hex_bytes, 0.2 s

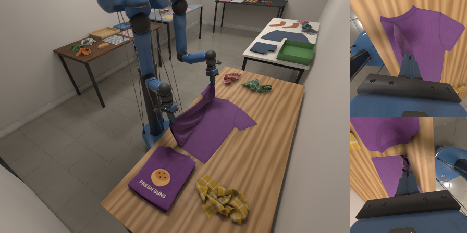R -49 789 808, 14 98 -10, -78 17 60, 4. L 268 779 1200, 16 98 -11, 50 -17 -85, 3. Base. Camera 1798, -3 68 73, 100 4 0

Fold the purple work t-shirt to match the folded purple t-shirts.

80381872589A7F8815FFF7FB7636C5789832796FFF800800800
